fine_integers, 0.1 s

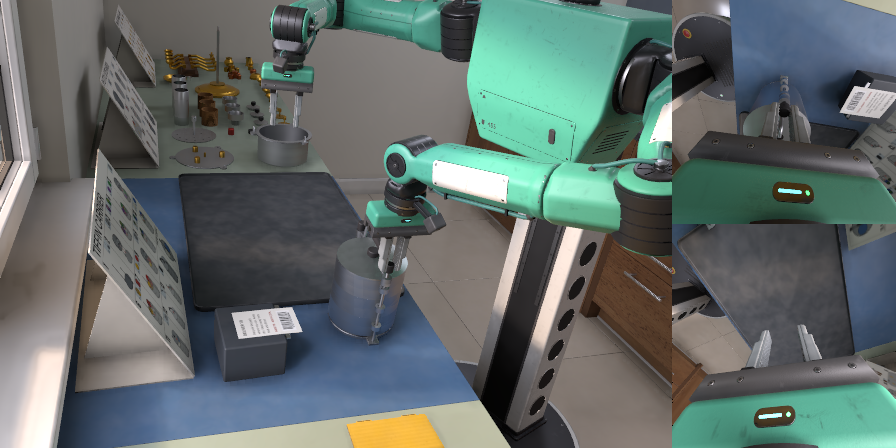R 436 -408 1077, 0 -1 -100, 83 -56 0, 40. L 482 31 954, -3 -9 -100, 94 -34 0, 15. Base. Camera 1168 691 1504, -57 -68 -46, -80 60 10
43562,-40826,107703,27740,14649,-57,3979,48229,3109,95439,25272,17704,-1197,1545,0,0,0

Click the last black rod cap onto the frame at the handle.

43559,-40822,107704,27735,14647,-60,3979,48189,3035,95148,25272,17706,-1198,46,-2,-7,-4
